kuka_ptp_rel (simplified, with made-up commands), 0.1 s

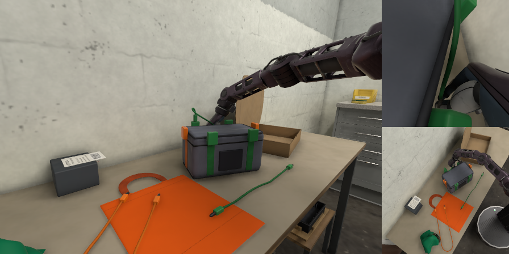R joints 29 90 -70 38 146 -51 -58, 249 -695 69, -24 5 -97, 95 -21 -24, 0, tips 12 31 105, 14 44 106, 5 36 55, -8 34 50, -18 34 45. Torso joints 632. Base. Camera 510 89 314, -18 -96 -22, -98 18 1

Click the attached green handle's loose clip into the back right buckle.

PTP_REL {A1 0.24, A2 0.63, A3 0.22, A4 0.77, A5 -0.61, A6 -0.10, A7 0.61}
SET_ring({ring_x 0.0, ring_y 0.9, ring_z -0.9})
SET_little({little_x 0.0, little_y 0.2, little_z -1.0})
